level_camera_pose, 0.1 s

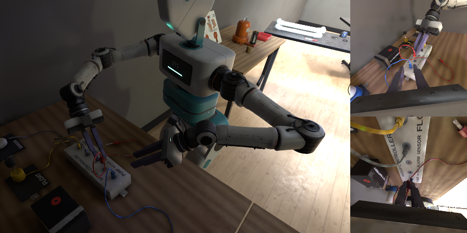R -233 642 527, 44 72 -54, 78 0 63, 14. L -90 584 475, -82 57 3, 4 0 100, 32. Base. Camera 762, 4 63 77, 100 -7 0
R442661382544572446578500563014 L478646369418557503504500600032 B500500500

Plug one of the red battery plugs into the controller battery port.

R442661382544572446578500563000
